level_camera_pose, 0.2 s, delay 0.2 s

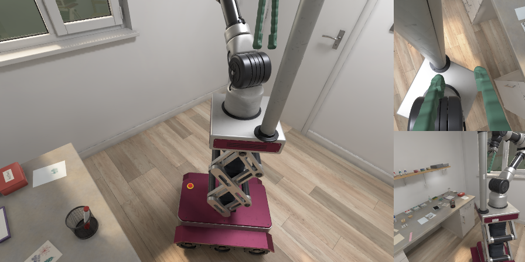R 204 218 614, 4 92 -39, -84 -18 -51, 48. Camera 825, 2 68 73, 100 -3 0
R551554403504592461416482449048

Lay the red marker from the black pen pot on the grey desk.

R531564384475588459405470494048
